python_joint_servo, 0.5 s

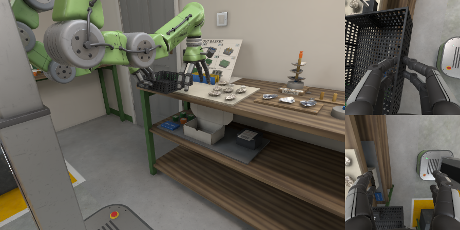R joints -3 -25 92 46 120 148 -57, 475 -176 950, 0 0 -100, -100 0 0, 126, tips 18 -74 147, 18 74 147, -18 74 147, -18 -74 147. L joints 1 -38 66 84 56 -110 44, 475 115 904, 36 -35 -87, -93 -14 -33, 0, tips 19 6 145, 18 -8 146, -18 -8 146, -18 7 146. Torso joints 717. Base. Camera -193 -705 1180, 65 65 -40, 69 -72 -6
right.servo_j([-0.052, -0.432, 1.600, 0.798, 2.099, 2.578, -0.993])
right.gripper.move(0.126)
right.move_thumb(0.018, -0.074, 0.147)
right.move_index(0.018, 0.074, 0.147)
right.move_middle(-0.018, 0.074, 0.147)
right.move_ring(-0.018, -0.074, 0.147)
left.servo_j([0.015, -0.657, 1.149, 1.471, 0.982, -1.920, 0.761])
left.gripper.move(0.000)
left.move_thumb(0.019, 0.006, 0.145)
left.move_index(0.018, -0.008, 0.146)
left.move_middle(-0.018, -0.008, 0.146)
left.move_ring(-0.018, 0.007, 0.146)
torso.move(0.717)
base.move(0.000, 0.000, 0.000)

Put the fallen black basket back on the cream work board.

right.servo_j([-0.052, -0.436, 1.604, 0.799, 2.098, 2.579, -0.995])
left.servo_j([0.017, -0.244, 1.038, 1.116, 0.939, -1.819, 0.684])
left.move_thumb(0.019, -0.015, 0.133)
left.move_index(0.018, 0.033, 0.115)
left.move_middle(-0.018, 0.032, 0.113)
left.move_ring(-0.018, -0.029, 0.120)
